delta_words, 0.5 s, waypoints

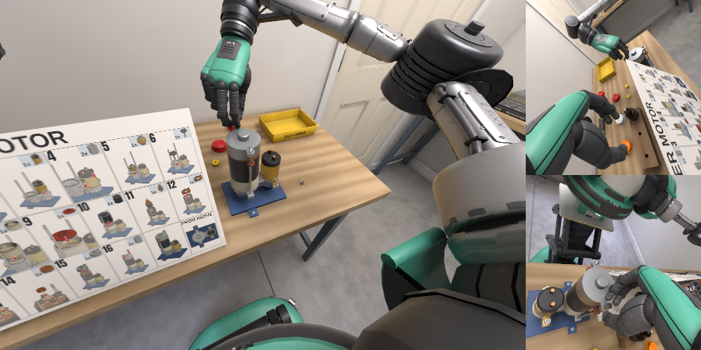R -46 203 341, -1 100 -1, -28 -1 -96, 15, tips 15 32 124, 23 62 125, 6 62 125, -10 40 66, -21 39 60. L -365 83 234, -1 100 1, -84 0 -55, 41, tips 15 -19 124, 24 -75 126, 6 -75 126, -10 -40 66, -21 -39 59. Base. Camera 421, 4 75 67, 100 -5 0

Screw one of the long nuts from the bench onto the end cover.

R left 1 down 3 near 2 ccw 46 open 1t500500500m500499500r500500500l500500500 L near 1 close 1t500500500i500500500m500500500r500500500l499500500 B500500500
